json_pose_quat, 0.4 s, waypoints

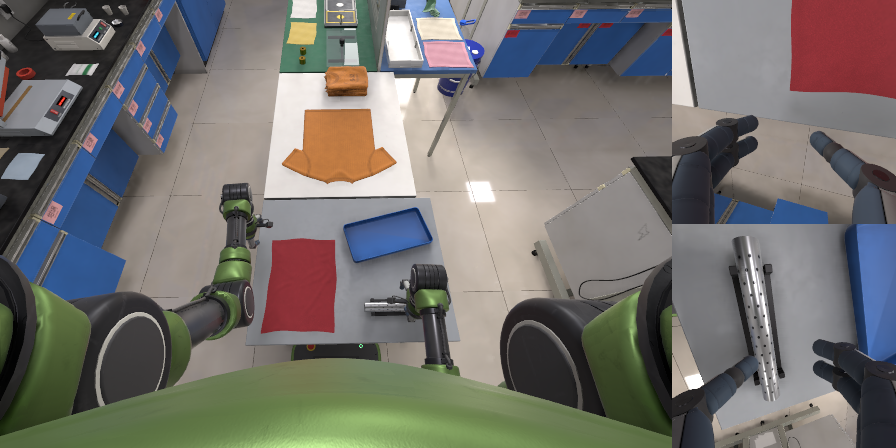R 270 -232 929, 29 0 -96, 96 1 29, 53, tips 0 -34 145, 12 36 146, -12 36 146. L 514 297 913, 23 0 -97, -97 1 -23, 51, tips 0 34 146, 12 -33 147, -12 -33 147. Base. Head 0 63. Camera 95 0 1816, 45 0 -89, 0 -100 0
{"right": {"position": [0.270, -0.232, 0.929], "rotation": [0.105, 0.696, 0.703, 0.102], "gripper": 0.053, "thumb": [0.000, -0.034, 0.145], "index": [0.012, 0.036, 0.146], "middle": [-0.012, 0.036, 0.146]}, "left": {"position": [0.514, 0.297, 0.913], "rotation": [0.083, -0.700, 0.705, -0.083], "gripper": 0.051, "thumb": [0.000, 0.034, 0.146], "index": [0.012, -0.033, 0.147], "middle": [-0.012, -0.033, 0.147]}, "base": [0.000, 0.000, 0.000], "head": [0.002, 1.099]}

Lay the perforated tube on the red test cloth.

{"right": {"position": [0.267, -0.232, 0.912], "rotation": [0.097, 0.697, 0.704, 0.094], "gripper": 0.058, "thumb": [0.000, -0.038, 0.146], "index": [0.012, 0.037, 0.147], "middle": [-0.012, 0.037, 0.147]}, "left": {"position": [0.416, 0.330, 0.880], "rotation": [0.043, -0.704, 0.708, -0.040], "gripper": 0.026, "thumb": [0.000, 0.019, 0.143], "index": [0.012, -0.020, 0.145], "middle": [-0.012, -0.020, 0.145]}, "head": [-0.001, 1.099]}
